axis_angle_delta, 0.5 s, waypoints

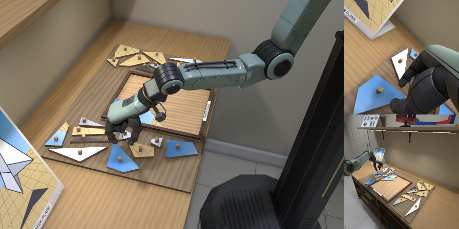R 651 159 83, 0 0 -100, 99 -11 0, 15, tips 19 32 148, 20 80 150, 8 52 89, -14 49 80. Base. Camera 624 994 895, -11 -76 -64, -99 7 8

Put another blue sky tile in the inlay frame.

position: 0.9 2.9 -0.3; rotation: 0.51 -0.13 0.85 0.9; gripper: 1.5; thumb: 0.0 -0.1 0.0; index: 0.0 0.0 0.0; middle: 0.0 0.0 0.0; ring: 0.0 0.0 0.0
base: 0.0 0.0 0.0
